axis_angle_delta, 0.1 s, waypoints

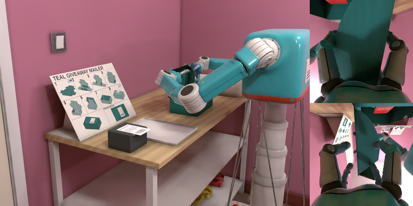R 511 -93 172, -1 99 -17, -71 11 70, 71, tips 0 -41 123, 42 0 123, 0 43 123, -42 0 123. L 497 58 173, 11 -98 -18, 69 21 -69, 115, tips 0 64 123, 64 0 123, 0 -64 123, -62 0 123. Base. Camera -304 1642 535, 50 -82 -27, -86 -52 0

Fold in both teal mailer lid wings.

right position: 0.2 -1.0 0.0; rotation: -0.38 -0.46 -0.80 0.2; gripper: 6.5; thumb: 0.0 -0.1 0.0; middle: 0.0 -0.5 0.0; ring: 0.0 0.0 0.0
left position: -0.4 1.0 0.0; rotation: 0.08 0.24 -0.97 0.5; gripper: 11.5; thumb: 0.0 0.0 0.0; index: -0.1 0.0 0.0; middle: 0.0 0.0 0.0; ring: 0.0 0.0 0.0
base: 0.0 0.0 0.0
